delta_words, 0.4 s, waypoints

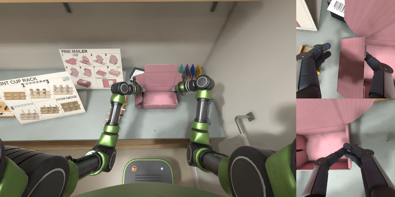R 193 678 479, -9 91 41, 100 9 3, 0, tips 0 -6 144, 12 3 146, -12 3 146. L -80 720 514, 0 84 53, 100 -1 1, 73, tips 0 46 146, 12 -44 147, -12 -45 147. Base. Head 0 58. Camera 800, 0 85 53, 100 0 0

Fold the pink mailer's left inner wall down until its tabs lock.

R left 5 down 9 near 1 tipnear 4 tipleft 3 open 1t500500500i500500500m500500500 L left 1 down 4 tipleft 1 close 1t500500501i500500500m500500500 B500500500
